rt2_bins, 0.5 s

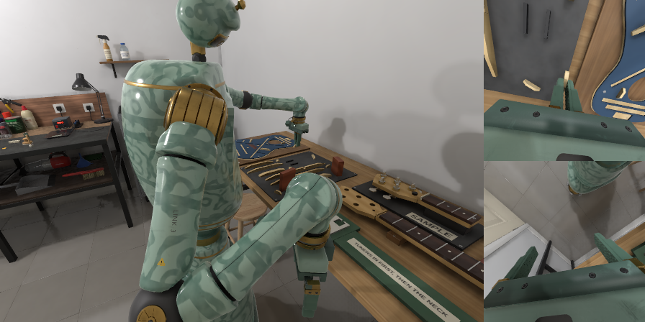R 242 -361 86, -1 1 -100, 18 98 1, 110. L 502 457 68, 1 0 -100, -34 94 0, 6. Base. Camera 101 -662 511, 7 90 -42, 99 -10 -4

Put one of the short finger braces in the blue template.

0 128 128 128 128 128 128 0 67 139 129 128 129 63 255 128 128 128
